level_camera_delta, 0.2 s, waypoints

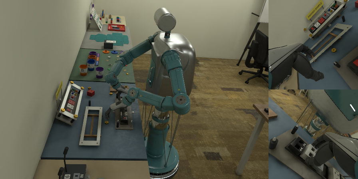R 9 970 1545, 1 100 -1, 100 -1 8, 39, tips 15 18 124, 21 72 125, 4 73 125. L -35 901 1227, 0 100 0, 100 0 5, 73, tips 15 -3 124, 21 -91 126, 4 -91 125. Base. Camera 1023, 4 49 87, 100 -9 0

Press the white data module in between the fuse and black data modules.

R500504500500500500485t502529492i499481495m500487497 Lt500500500i500500500m500500500 B500500500
